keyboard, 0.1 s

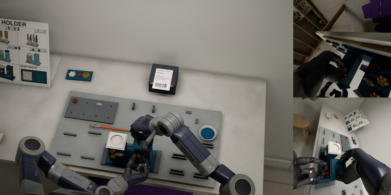R -39 1435 840, 0 100 0, -76 0 65, 41, tips 15 19 124, 23 74 125, 6 76 125, -10 40 66, -21 39 59. L -56 1508 798, 15 1 99, -85 -51 14, 15, tips 15 -29 125, 24 -60 126, 6 -59 125, -9 -40 59, -21 -37 56. Base. Camera 1621, -1 81 58, 100 2 0

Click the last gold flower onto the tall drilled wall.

R> z3 L> z5 thumb 0 2 0 index 0 -1 0 middle 0 -1 0
